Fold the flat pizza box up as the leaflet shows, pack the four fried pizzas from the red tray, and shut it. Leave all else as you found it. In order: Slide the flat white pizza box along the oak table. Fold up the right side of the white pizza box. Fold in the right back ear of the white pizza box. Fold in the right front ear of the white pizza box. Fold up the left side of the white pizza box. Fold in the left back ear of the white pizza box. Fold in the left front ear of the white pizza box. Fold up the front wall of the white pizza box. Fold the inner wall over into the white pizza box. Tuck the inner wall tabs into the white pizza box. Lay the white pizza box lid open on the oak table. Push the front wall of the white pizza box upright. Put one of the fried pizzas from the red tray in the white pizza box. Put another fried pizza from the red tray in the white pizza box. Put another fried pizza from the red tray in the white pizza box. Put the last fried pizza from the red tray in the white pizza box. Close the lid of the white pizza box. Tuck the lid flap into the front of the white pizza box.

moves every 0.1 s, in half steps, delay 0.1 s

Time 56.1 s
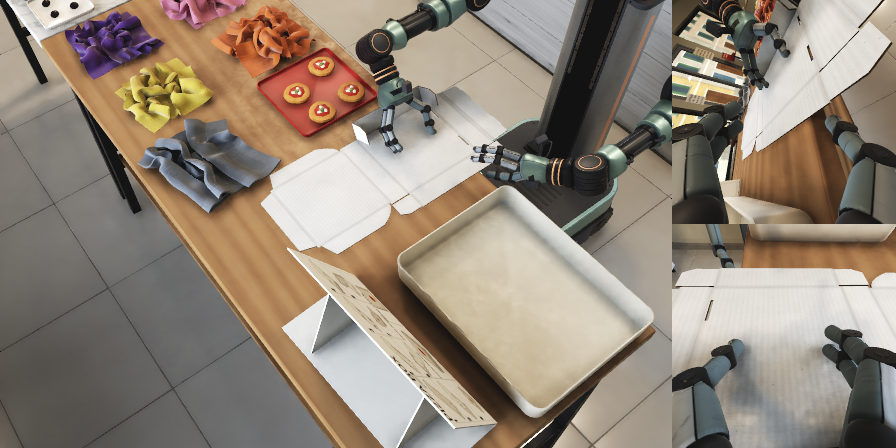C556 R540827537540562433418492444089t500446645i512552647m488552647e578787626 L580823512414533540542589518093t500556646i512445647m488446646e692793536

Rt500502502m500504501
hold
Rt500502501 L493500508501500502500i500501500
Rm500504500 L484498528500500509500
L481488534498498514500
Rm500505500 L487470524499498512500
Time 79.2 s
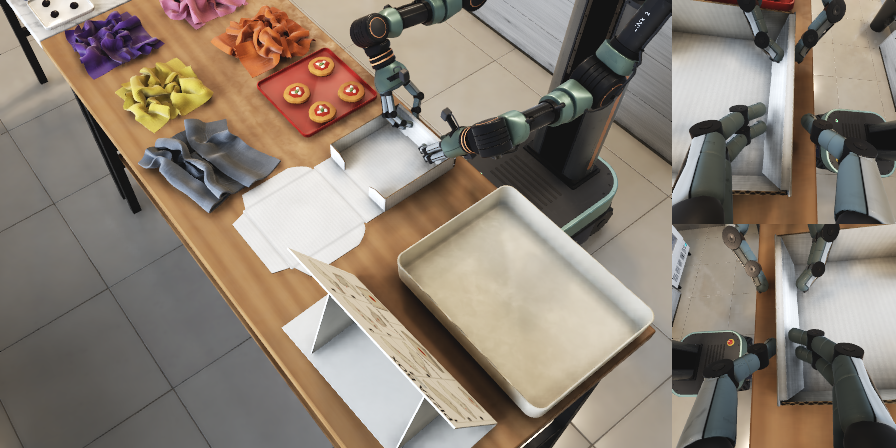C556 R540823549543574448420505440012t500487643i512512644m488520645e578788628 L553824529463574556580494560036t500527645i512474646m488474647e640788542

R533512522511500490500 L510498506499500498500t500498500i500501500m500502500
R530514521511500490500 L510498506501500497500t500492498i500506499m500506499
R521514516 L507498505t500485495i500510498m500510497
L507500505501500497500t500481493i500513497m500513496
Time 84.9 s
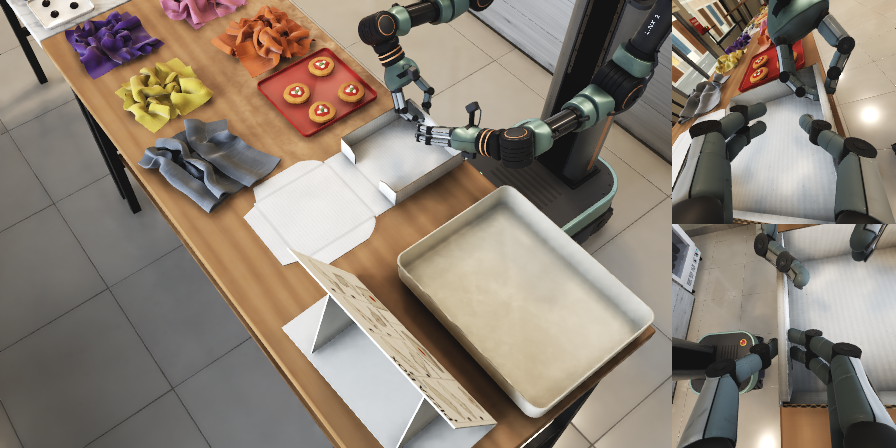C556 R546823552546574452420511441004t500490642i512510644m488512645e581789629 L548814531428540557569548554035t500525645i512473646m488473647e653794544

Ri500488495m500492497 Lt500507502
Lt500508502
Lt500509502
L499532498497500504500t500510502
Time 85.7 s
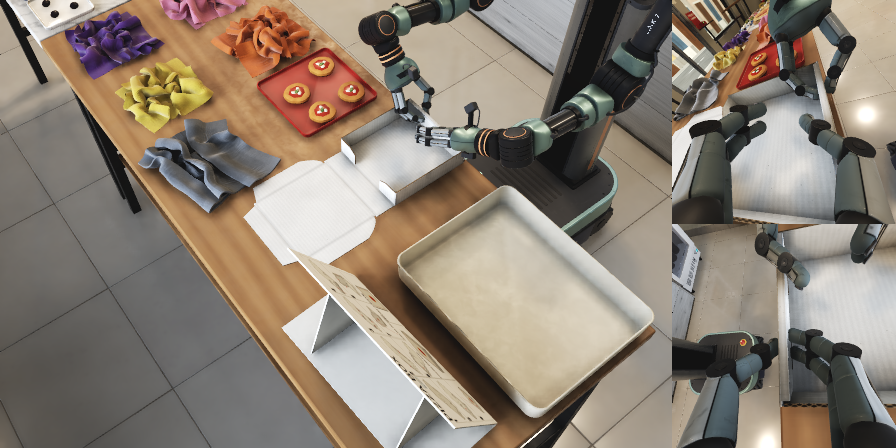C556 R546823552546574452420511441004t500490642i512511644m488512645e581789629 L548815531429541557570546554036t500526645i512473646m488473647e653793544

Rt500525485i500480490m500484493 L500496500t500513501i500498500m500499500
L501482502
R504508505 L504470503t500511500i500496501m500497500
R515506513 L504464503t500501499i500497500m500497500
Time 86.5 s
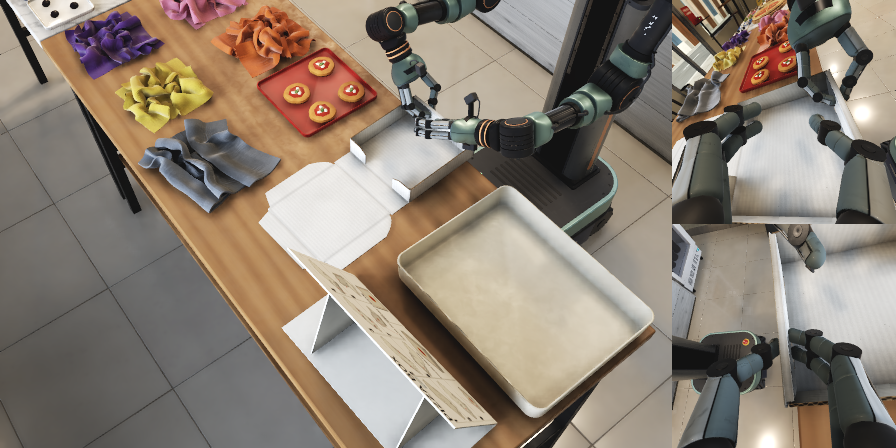C556 R551823556546574451420511441004t500491642i512510644m488513645e586792632 L548809531431545557573542554052t500536645i512467646m488467647e652793544

R528508522 L499504503506500475500t500504500i500495500m500494500
R514506511 L499504503506500475500m500496500
R505506506 L498504501506500475500t500505500i500495500m500495500
L498504501504500476500i500496500m500496500
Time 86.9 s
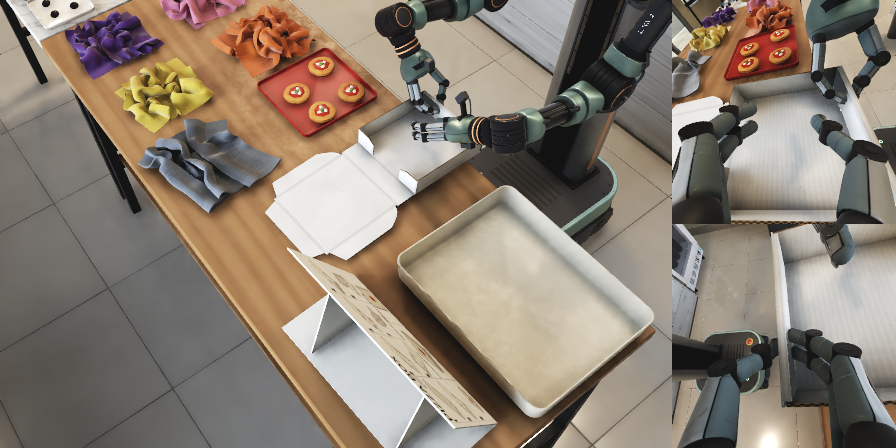C556 R556824560546574451420511441004t500491642i512510644m488513645e592794635 L548810531441554559579526556060t500539646i512462646m488462647e647791543

L501506502504500476500t500505500i500495500m500495500
L502504504505498478500i500496500m500496500
Rt500518490i500485493m500486494 L499504503505498482500t500505500i500495500m500495500
Rt500513494i500489496m500490497 L499506503502500490500i500496500m500496500
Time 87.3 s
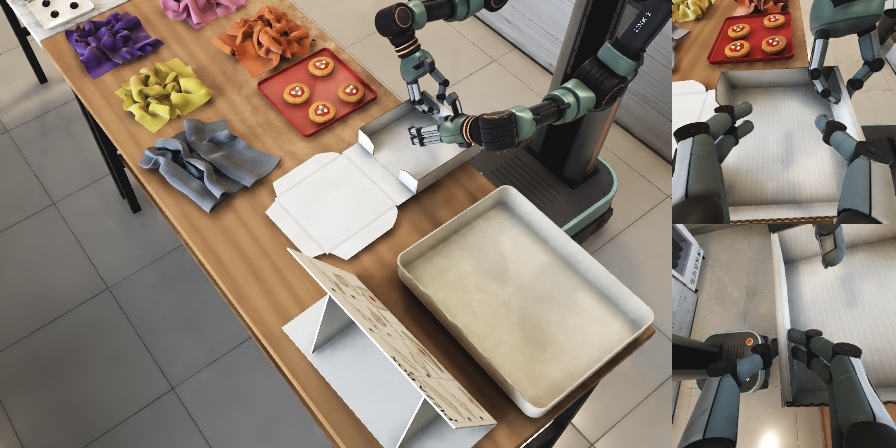C556 R556824560546574451420511441004t500491642i512510644m488514645e592795635 L548811532450562561582510557070t500544646i512457646m488457647e642788542

Rt500507497i500494498m500495499 L501508502500502496500t500505500i500494500m500494500
Rt500501500i500499500m500499500 L501510502i500496500m500496500
Rt500499500i500501500m500501500 L501510502t500505500i500495500m500495500
Rt500498499i500503500m500502500 L502508504t500504500
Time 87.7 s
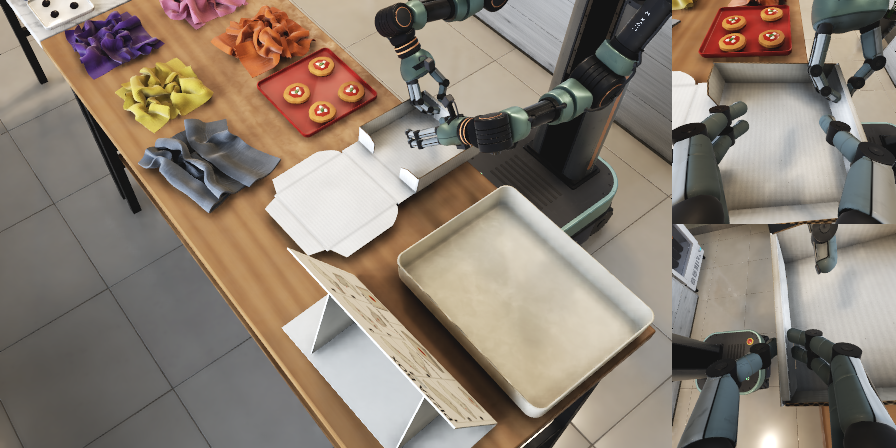C556 R556824560546574452420511441007t500489643i512511644m488515646e592795635 L547814532453563562582506556081t500549646i512452647m488452647e640787541

R497494504502504499500t500501499i500500499m500499500 L502508504t500505500i500495500m500495500
R489478505498510501500t500500499i500501499m500501499 L499508503t500504500i500496500
R478462509495514503500t500492501i500507501m500507500 L499508503t500505500i500494500m500494500
R471450509493518503500t500487502i500511502m500509500 L500506504i500496500
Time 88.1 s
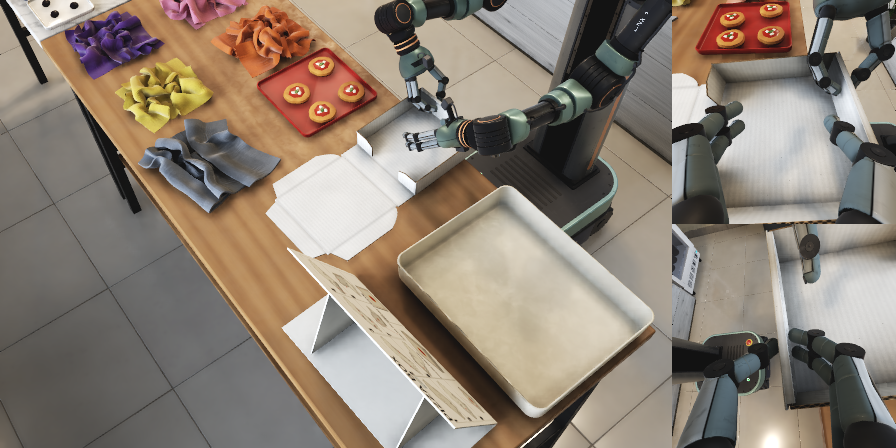C556 R554821560544574449417510444010t500488642i512513644m488516646e592795636 L547816532453563562582506556091t500555646i512447647m488447647e640787542

R460450508494520501500t500487502i500511502m500509500 L502508504t500505500i500495500m500495500
R445456507494524496500t500492502i500507502m500505501 L501508502
R426466503494528492500t500494501i500506501m500505500 L501508502t500505500i500495500m500495500
R411480499496532487500m500503501 L499508503
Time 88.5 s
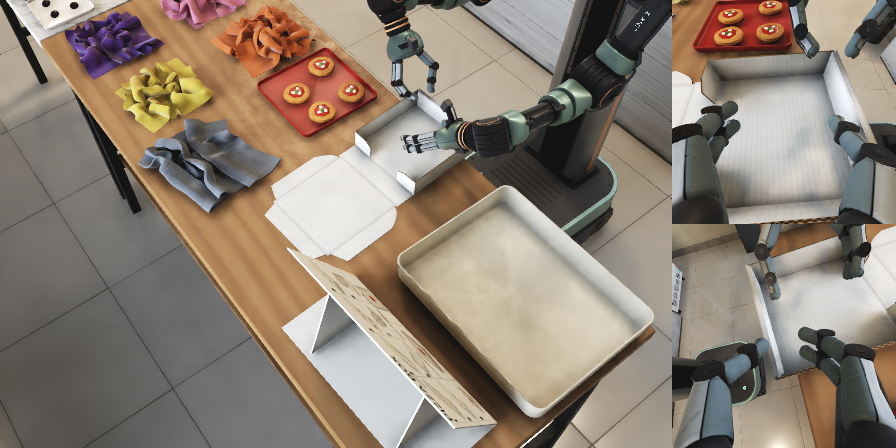C556 R543811562535571439409509459033t500474645i512524646m488525646e585795641 L547818533453563562582506556101t500560646i512442647m488441647e640788542

R401490493498534483500t500495500i500505500m500504500 L500510504t500505500i500495500m500495500
R399498484499534480500 L502508504i500496500
R402502476498536479500t500496500i500504500m500504500 L503508501t500505500i500495500m500495500
R404506471498538479500 L501508502
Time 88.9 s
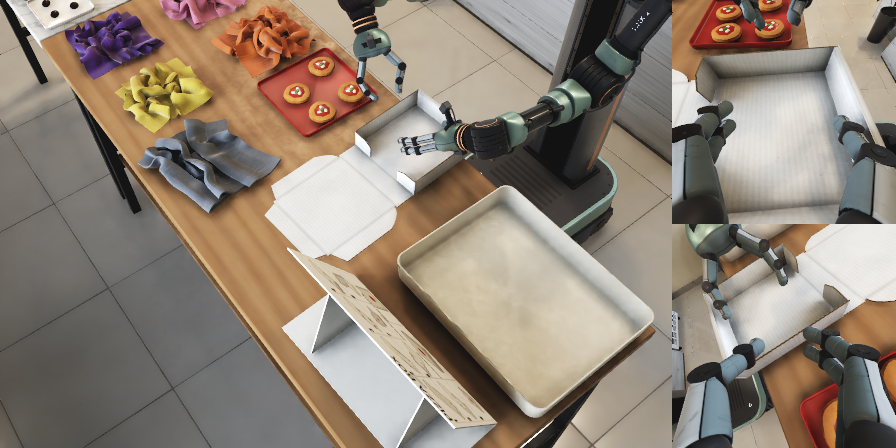C556 R521810559528566430404522482043t500469645i512529646m488529646e570789644 L547820533453563562582506556112t500565646i512436647m488436647e640788542

R407506463500538478500t500497500i500504500m500504500 L501508502t500505500i500495500m500495500
R409508455500540478500 L501508502
R421508447502542477500t500496500i500504500m500503500 L501508502t500505500i500495500m500496500
R434508441503542479500 L504508503t500503500i500497500
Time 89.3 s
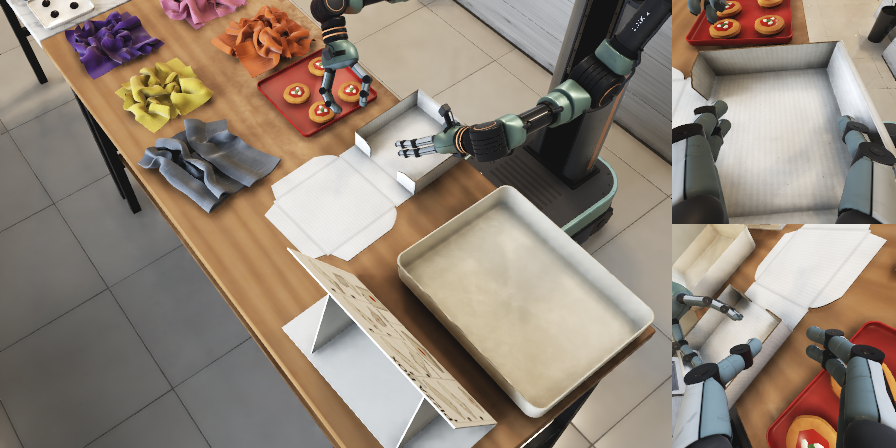C556 R498812549517562423410542514051t500466645i512533646m488533646e556778635 L546823533453563562582506556125t500571646i512429647m488430647e640788542

R455504453501532484500 L504512503
R482500477501516493500m500501500 L505520502
L504518503
L504510505
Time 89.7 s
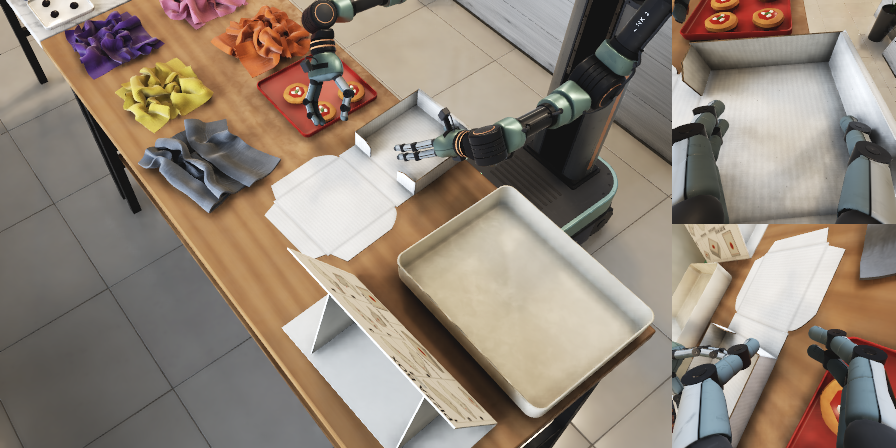C556 R491813542510561422417548527054t500464645i512535646m488534646e553773630 L547826534453563562582506556126t500573646i512428647m488428647e641788543

L504502503
hold
L502500499
hold
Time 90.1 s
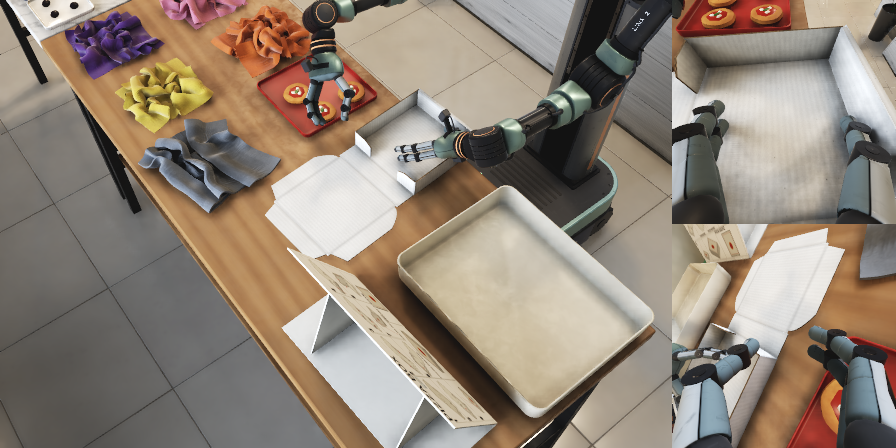C556 R491813542510561422416548527054t500464645i512535646m488535646e554773630 L547827534453563562582506556126t500573646i512428647m488428647e641788543

hold
hold
L503500501492498511500
L503502501484498521500
L506498504476500529500
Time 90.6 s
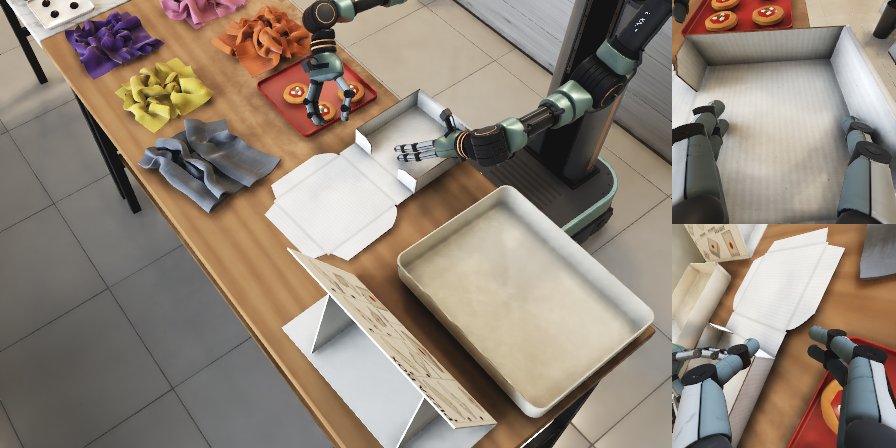C556 R491813542510561422416548527054t500464645i512535646m488535646e554773630 L547826534449562559581512557126t500575645i512428647m488428647e642789544

R500500496500502500500i500501500m500501500 L509498505475500530500t500497501
R489506472500514496500 L508504503482500522500t500496501
R479510448500528491500t500498500i500502500m500503500 Lm500499499
R474514433501536488500m500502500 Lt500495501
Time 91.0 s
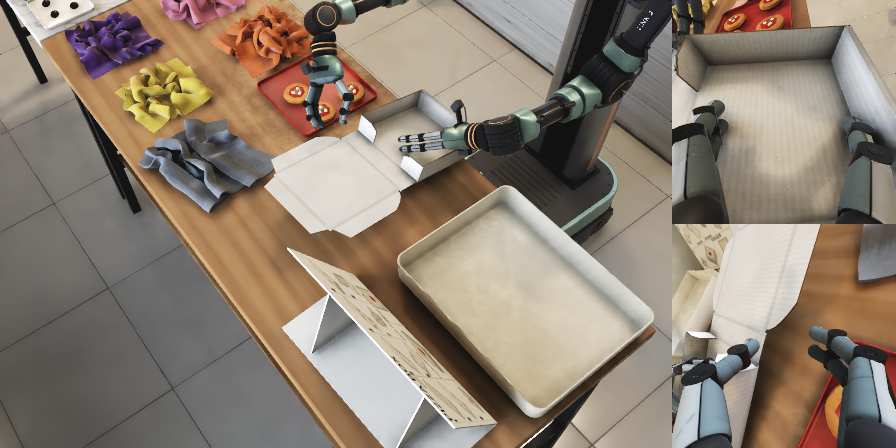C556 R489814537504561421421551535055t500463645i512536646m488536646e553771626 L548824535439560552578532554126t500576644i512428647m488428647e648793550

R476514427501538488500t500499500i500501500m500501500
R490512438496528491500 Lt500494502
R509510458489512496500 L501514497m500501500
R523502478484494503500t500507500i500495500m500495500 L498518496499498498500t500493503
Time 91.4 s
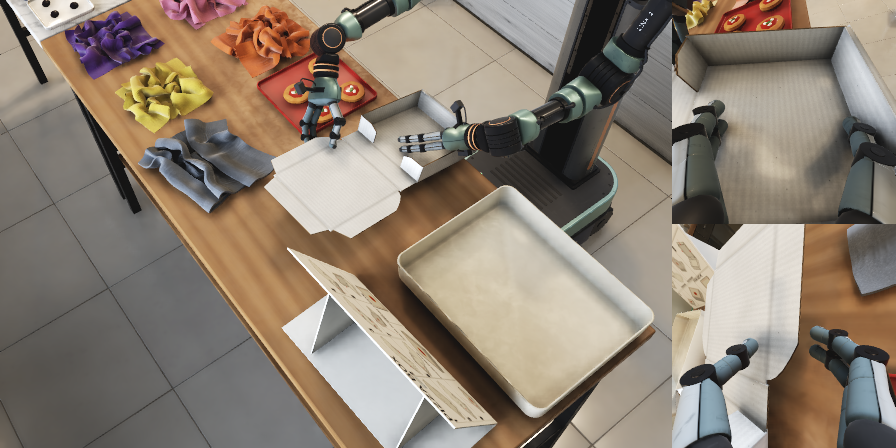C556 R486816525493559420433557548057t500462645i512536646m488537646e553765618 L548824535440560553578531554126t500576644i512428647m488427646e648793549

R531490491485480510500t500503500i500497500m500497500 L497524495505498491500m500501501
R530476501490470512500t500508499i500494499m500493499 L496532495511500481500
R521462503496468511500t500499500i500499500m500500501 L495540494516500474500t500492504
R512468503500476509500m500501500 L496540495512500479500
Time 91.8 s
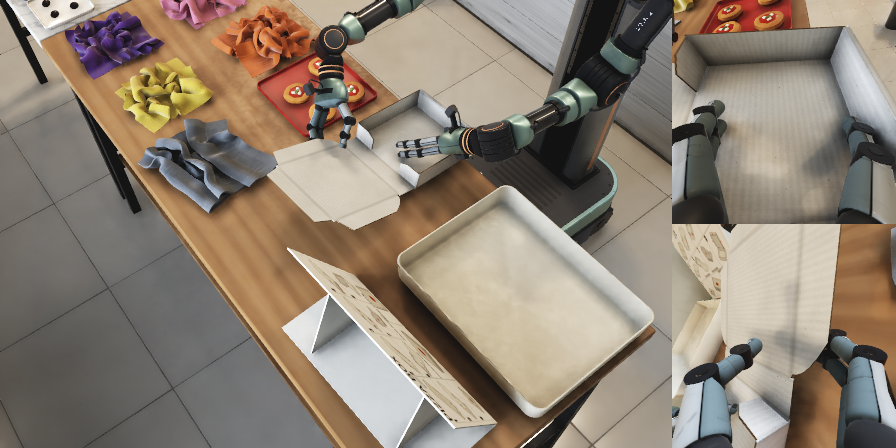C556 R493812523504552415422555529048t500468645i512535646m488532646e553766618 L547826534449562560581513557126t500575645i512428647m488426646e642789544

R507476501501484506500i500499501 L499538498506500486500t500492503m500503501
R505488502499492503500i500498501 Lt500491503m500503501
R502494499 L505530502t500490503
hold
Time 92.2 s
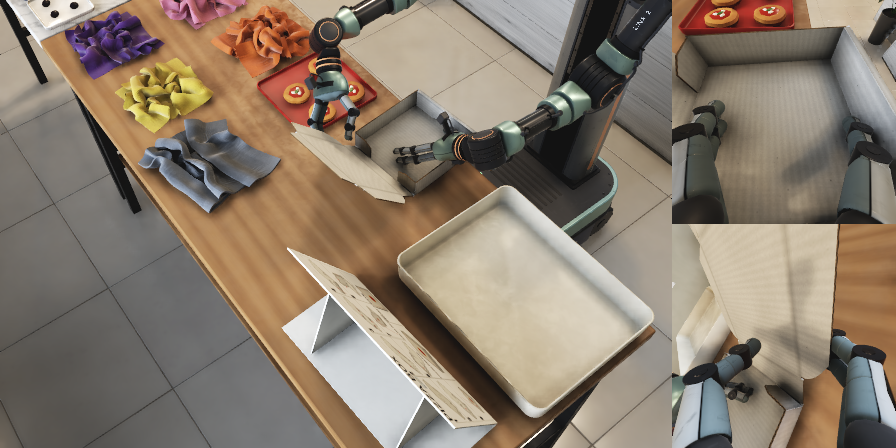C556 R494809524509551415418553523053t500465645i512535647m488536646e552765619 L546828533452562563582505557126t500575645i512428647m488426646e640787541

Ri500498500m500497500 Lt500490503m500504502
R500496500501498502500m500499500
R503476507501496515500t500504500i500495499m500496500 Lt500489504m500505502
R505454515501492529500t500510498i500492498m500492499
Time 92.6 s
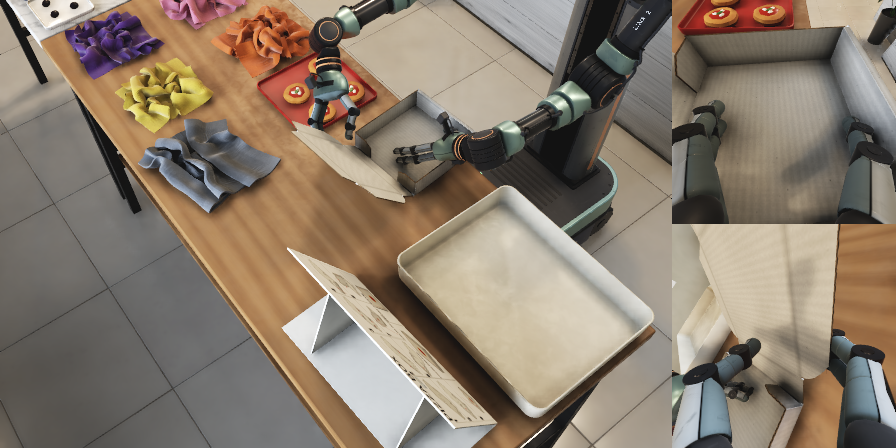C556 R494808524509552415417551522053t500465645i512534647m488536646e552765619 L546828533452562562582505557126t500575645i512428647m488426646e640787541

R515446522500492527500t500515497i500488497m500488498 Lt500488504
R526442525499494521500t500497500i500502500m500498500 Lm500505502
R534446528501494515500t500492502 Lm500506502
R536446529500494513500 Lt500487504
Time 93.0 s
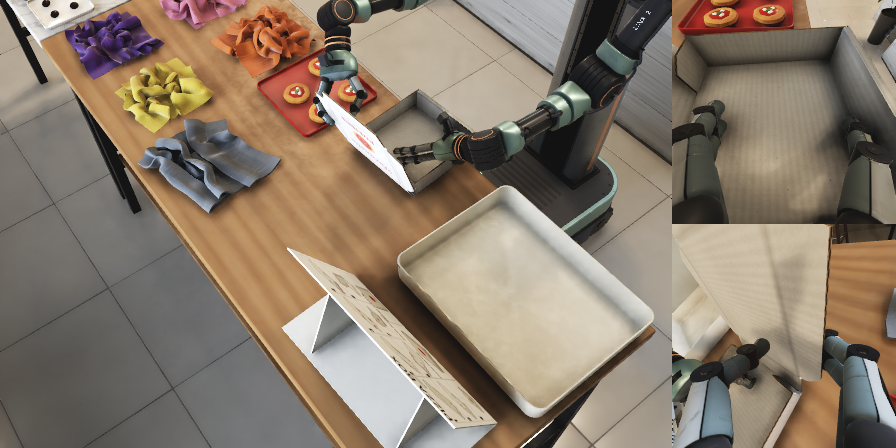C556 R498796529503553415408535518040t500473644i512528646m488531646e559775624 L546827533453562563582505557126t500575645i512428647m488426646e640787541

R540452532499494512500i500503501m500500501
R543456535499496512500 Lm500507503
R543458535499496512500 Lt500486504
R542460531498494510500 Lm500508503
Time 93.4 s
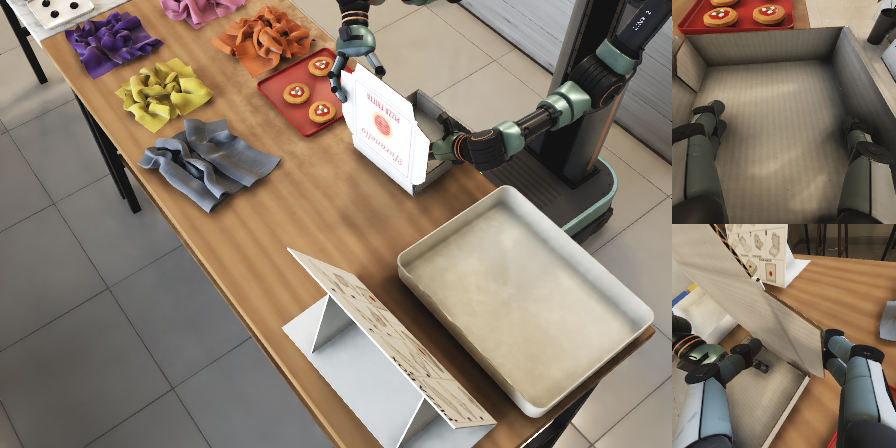C556 R508786536501553415404526515050t500467646i512533647m488534647e566782629 L546827533453562563582505557126t500575645i512428647m488426646e639787541

R532470525497496508500
R518482514m500498499 Lm500509503
R504490500499498503500m500497499 Lt500486504
R497492490498500505500i500499500 Lm500510503
